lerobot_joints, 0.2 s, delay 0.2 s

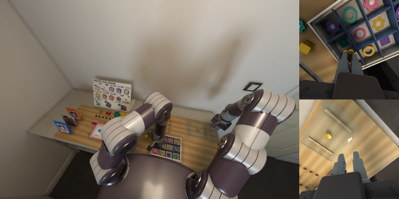R joints 25 48 -7 107 0 31 15, 444 -368 1025, 0 0 -100, -64 -77 0, 20. L joints -38 31 41 108 3 0 -6, 282 13 916, 0 0 -100, -65 -76 0, 10. Torso joints 836. Base. Camera 20 14 1711, 65 14 -74, 21 -98 0
{"right_j1.pos": 24.9, "right_j2.pos": 47.9, "right_j3.pos": -6.7, "right_j4.pos": 107.2, "right_j5.pos": 0.2, "right_j6.pos": 31.2, "right_j7.pos": 14.6, "right_grip.pos": 21, "left_j1.pos": -38.3, "left_j2.pos": 31.5, "left_j3.pos": 40.6, "left_j4.pos": 107.9, "left_j5.pos": 3.0, "left_j6.pos": -0.3, "left_j7.pos": -5.6, "left_grip.pos": 11, "t1.pos": 836.2, "forward.pos": 0.0, "left.pos": 0.0, "turn_left.pos": 0.0}

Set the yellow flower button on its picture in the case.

{"right_j1.pos": 24.9, "right_j2.pos": 47.9, "right_j3.pos": -6.6, "right_j4.pos": 107.3, "right_j5.pos": 0.2, "right_j6.pos": 31.1, "right_j7.pos": 14.6, "right_grip.pos": 21, "left_j1.pos": -48.0, "left_j2.pos": 40.4, "left_j3.pos": 33.3, "left_j4.pos": 95.4, "left_j5.pos": 0.5, "left_j6.pos": 10.3, "left_j7.pos": 10.3, "left_grip.pos": 0, "t1.pos": 836.2, "forward.pos": 0.0, "left.pos": 0.0, "turn_left.pos": 0.0}
